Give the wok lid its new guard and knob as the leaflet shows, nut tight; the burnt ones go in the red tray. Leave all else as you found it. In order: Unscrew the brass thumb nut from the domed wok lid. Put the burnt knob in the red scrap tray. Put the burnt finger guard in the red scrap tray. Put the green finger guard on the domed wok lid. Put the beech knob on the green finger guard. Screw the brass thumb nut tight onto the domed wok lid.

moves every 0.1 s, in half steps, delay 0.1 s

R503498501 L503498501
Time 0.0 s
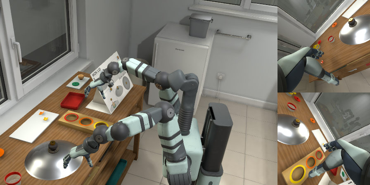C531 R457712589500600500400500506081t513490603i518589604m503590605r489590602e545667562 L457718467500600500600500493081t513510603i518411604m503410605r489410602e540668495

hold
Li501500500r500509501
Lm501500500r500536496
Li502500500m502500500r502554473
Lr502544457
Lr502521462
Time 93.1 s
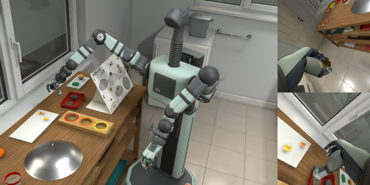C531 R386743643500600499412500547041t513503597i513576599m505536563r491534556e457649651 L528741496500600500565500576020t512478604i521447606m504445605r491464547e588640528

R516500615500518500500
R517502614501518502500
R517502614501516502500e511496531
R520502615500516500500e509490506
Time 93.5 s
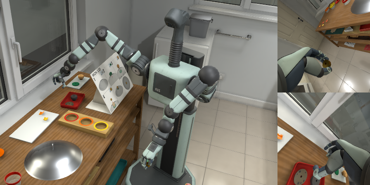C531 R388744667500600499419500558041t513503597i513576599m505536563r491534556e460649664 L528741496500600500565500576020t512478604i521447606m504445605r491464547e588640528

R520500615500518500500e504492492
R521498612500518500500e498498489
R523500615500518500500e492506491
R525502614501518502500e489514498
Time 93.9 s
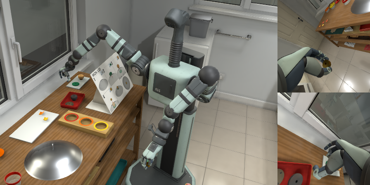C531 R392745691500600499426501568041t513503597i513576599m505536563r491534556e461647665 L528741496500600500565500576020t512478604i521447606m504445605r491464547e588640528

R526508613501518502500e486526507
R527516610500516500500e485534520
R526528606500516500500
R523550591500518500500
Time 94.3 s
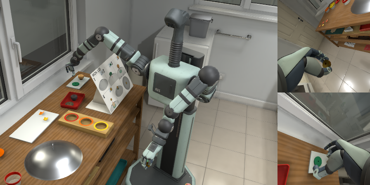C531 R398747718500600499436500577041t513503597i513576599m505536563r491534556e458654669 L528741496500600500565500576020t512478604i521447606m504445605r491464547e588640528

R521568573500516500500
R514566546503512501500
R509550523503510501500
R505526507
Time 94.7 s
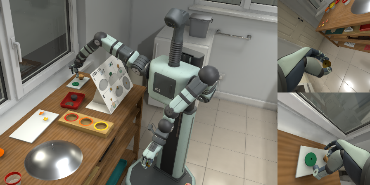C531 R401759731500600499444501583041t513503597i513576599m505536563r491534556e456664676 L528741496500600500565500576020t512478604i521447606m504445605r491464547e588640528

hold
hold
R503498501
hold
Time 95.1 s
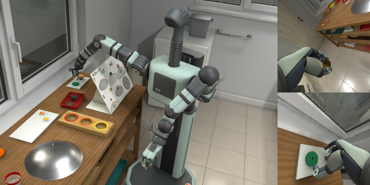C531 R401763731500600500446500584041t513503597i513576599m505536563r491534556e455667677 L528741496500600500565500576020t512478604i521447606m504445605r491464547e588640528

R501502502
R502506503
R503514505
R502520506
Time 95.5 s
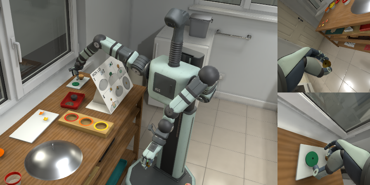C531 R401764732500600500446500584041t513503597i513576599m505536563r491534556e455668677 L528741496500600500565500576020t512478604i521447606m504445605r491464547e588640528

R500526507
R502532506
R502538503
R503542501
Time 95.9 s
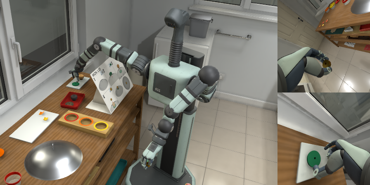C531 R401771733500600500446500584041t513503597i513576599m505536563r491534556e455674680 L528741496500600500565500576020t512478604i521447606m504445605r491464547e588640528

R503536501
R503528501
R502516499
R503510498
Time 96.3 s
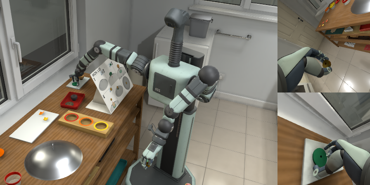C531 R400777733500600501446499584040t513503597i513575598m505536563r491534556e455679682 L528741496500600500565500576020t512478604i521447606m504445605r491464547e588640528

Ri500501500
R504508499497500499500t500500501
Lt501490498i498508497m501504498
hold
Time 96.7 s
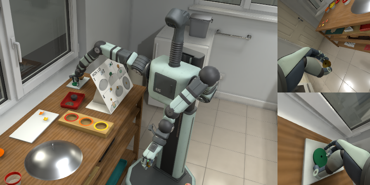C531 R400778733499600501446499584040t513503597i512575598m505536563r491534556e455680683 L529741496500600500565500576020t512478604i521447606m504445605r491464547e588640528

Rt500502498i500498498
Rt500505494i500495494
R503504501 Lt502488497i499506498m500503499
R503502501t500504496i500495496
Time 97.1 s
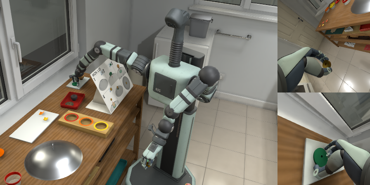C531 R400778733500600500446500584035t513507594i512572594m505536563r491534556e455680683 L528741496500600500565500576020t512479604i520448605m505446605r491464547e588640528

Rt500502499i500499500
Rt500507499i501494500m500500498r500500499
R504498499t501512499i502488499m500500497r500500497
Rt501515498i502484497
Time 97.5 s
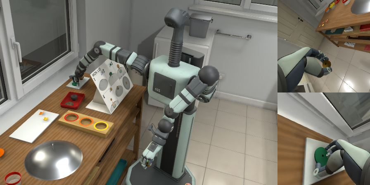C531 R400779733500600500446500584033t513509592i512572593m505536562r491534555e455680683 L528741496500600500565500576020t512479604i520447605m505445605r491464547e588640528

Rt501511499i502488498m500500497
Rt501508499i501492499m500500497r500500498
Rr500500498
Rt500509499i501491499m500500497r500500498
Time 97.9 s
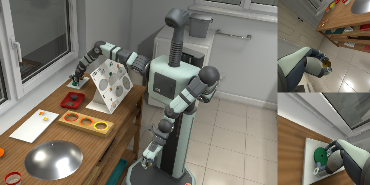C531 R401778733500600500446500584031t513510592i513569593m505536558r491534552e455680683 L529741496500600500565500576020t512479604i520447605m505445605r491464547e588640528

R502500499t500510498i501490498r500501498
R503496501
R503482501t501512498i502489498m500501498r500501498
R503464501i502488497
R502442496500496500500t501514497i502486495r500501498
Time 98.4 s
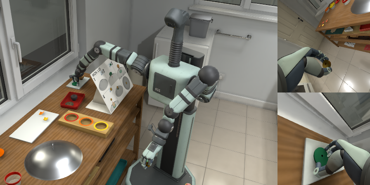C531 R401777733500600500446500584030t513510592i513569593m505537555r491535549e455679682 L528741496500600500565500576020t512479604i520447605m505445605r491464547e588640528

R502426492500490500500
R498408482500484500500t501515496i502485494m500500499
R493400468500478500500
R486408444500474500500e516426463
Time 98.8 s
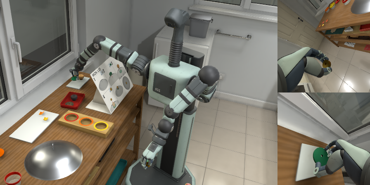C531 R400760730500600500439500579031t514511592i513570592m505537554r491536548e456663674 L528741496500600500565500576020t512479604i520447605m505445605r491464547e588640528

R481426423500474500500
R479448405500474500500
R478468397500474500500
R476484390499472498500
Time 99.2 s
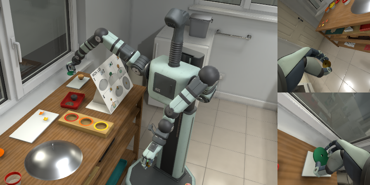C531 R396747716500600500427500568030t514511592i513570592m505537553r491536548e458653667 L528741496500600500565500576020t512479604i520447605m505445605r491464547e588640528

R478492389499474498500
R482496389498474501500
R485496386498474501500
R488498387500474500500
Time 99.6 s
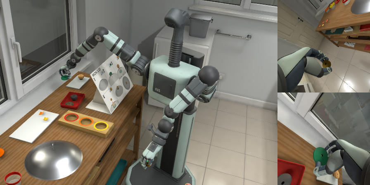C531 R391745692500600500415500552030t514511592i513570592m505537553r491536548e459648657 L528741496500600500565500576020t512479604i520447605m505445605r491464547e588640528

R489498384500472500500
R490498386498472501500
R493498386498474501500
R496498389500474500500 Lt503489498
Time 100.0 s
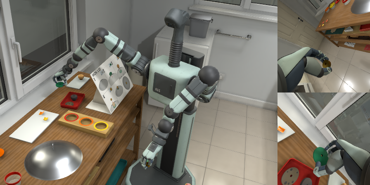C531 R388745668500600500406500534030t514511592i513570592m505537553r491536548e459646647 L528741496500600500565500576020t512479604i520447605m505445605r491464547e588640528

R500498386500474500500
R501496385500474500500
R504496386500474500500
R506496385498472501500
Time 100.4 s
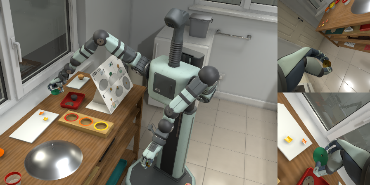C531 R387745644500600500401500516030t514511592i513570592m505537553r491536548e461646636 L528741496500600500565500576020t513479604i520447605m505445605r491464547e588640528

R509498385498472501500
R510498387500474500500
R513498387500474500500
R517498387500474500500
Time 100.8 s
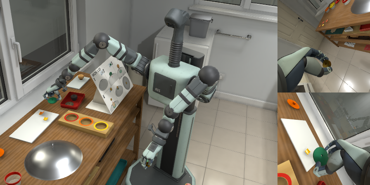C531 R388745619500600500400500496030t514511592i513570592m505537553r491536548e463646626 L528741496500600500565500576020t513479604i520447605m505445605r491464547e588639528

R520496387498474501500
R521496389498474501500t499514496m500501499r500501499
R523496388500472500500
R525498388500472500500
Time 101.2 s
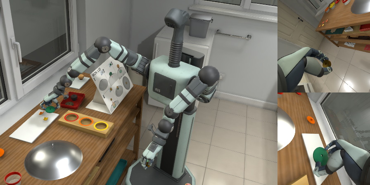C531 R392745592499600500403499475031t514511592i513570592m505538553r491536547e467649615 L528741496500600500565500576020t513479604i520447605m505445605r491464547e588639528

R528498389499474498500
R531498389499474498500
R532498391498474501500
R535500391498472501500
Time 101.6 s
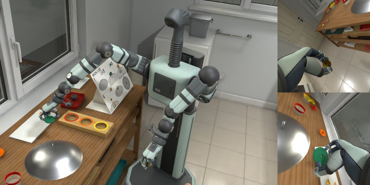C531 R397745571500600500409500459031t514511592i513570592m505538552r491537547e469652608 L528741496500600500565500576020t513479604i520447605m505445605r491464547e588639528

R536502393500474500500 Lt501489497i499506499
R539510394500474500500
R539516401498474501500
R528522428498480501500
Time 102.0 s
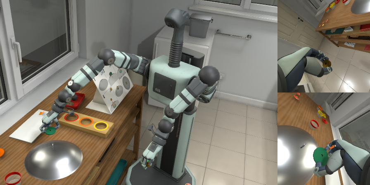C531 R405746545500600500420500440031t514511592i513570592m505538552r491537547e472661598 L529741496500600500565500576020t513478604i521446606m505445605r491464547e588639528

R518522456500486500500
R509512482
R505502497498498501500
hold
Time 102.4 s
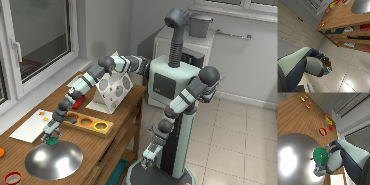C531 R408750536500600500426500433031t514511592i513570592m505538552r491537547e472665595 L529741496500600500565500576020t513478604i521446606m505445605r491464547e589639528

hold
R499500503t499513496i501486496
R499504503t499511497i501488497
R498508504t499509497i501489497
